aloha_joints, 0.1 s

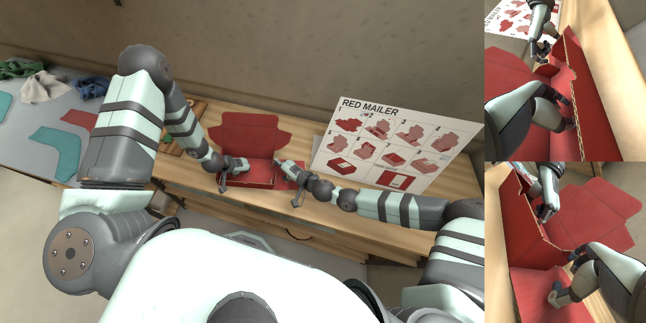R joints 78 41 50 110 -20 19 -106, 446 -33 811, 24 33 -91, 55 73 41, 30, tips 13 11 91, 13 69 91, 5 37 62, -8 34 56. L joints 109 15 9 122 -21 33 -76, 398 114 795, 9 6 -99, -62 78 0, 16, tips 13 -19 105, 12 -59 106, 6 -36 62, -8 -34 55. Torso joints 748. Base. Head 17 62. Camera 112 18 1462, 45 14 -88, 30 -95 0
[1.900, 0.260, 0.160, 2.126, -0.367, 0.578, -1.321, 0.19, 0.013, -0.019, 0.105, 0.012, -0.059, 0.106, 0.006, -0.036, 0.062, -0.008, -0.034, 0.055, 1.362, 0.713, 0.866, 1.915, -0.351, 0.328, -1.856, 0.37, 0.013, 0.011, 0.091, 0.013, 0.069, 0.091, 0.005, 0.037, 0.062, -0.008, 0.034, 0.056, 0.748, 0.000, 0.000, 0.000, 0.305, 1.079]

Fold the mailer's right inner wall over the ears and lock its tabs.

[1.871, 0.261, 0.157, 2.104, -0.372, 0.576, -1.330, 0.01, 0.018, -0.026, 0.104, 0.013, -0.055, 0.105, 0.006, -0.036, 0.062, -0.008, -0.034, 0.055, 1.455, 0.796, 0.808, 1.909, -0.295, 0.110, -1.878, 0.37, 0.013, 0.011, 0.091, 0.013, 0.068, 0.091, 0.005, 0.037, 0.062, -0.008, 0.034, 0.056, 0.747, 0.000, 0.000, 0.000, 0.306, 1.079]
